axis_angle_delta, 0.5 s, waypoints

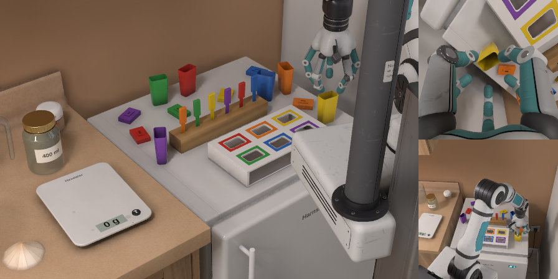R 559 -52 119, 0 0 -100, 97 25 0, 61, tips 0 -39 147, 37 -12 146, 23 31 146, -23 31 146, -37 -12 146. Base. Camera -811 638 1001, 79 -22 -57, -27 -96 -1

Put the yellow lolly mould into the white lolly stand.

position: 0.1 0.1 -0.6; rotation: 0.21 0.14 -0.97 1.1; gripper: 6.2; thumb: 0.0 0.0 0.0; index: -0.1 0.0 0.0; middle: 0.0 -0.1 0.0; ring: 0.0 -0.1 0.0; little: 0.1 0.0 0.0
base: 0.0 0.0 0.0
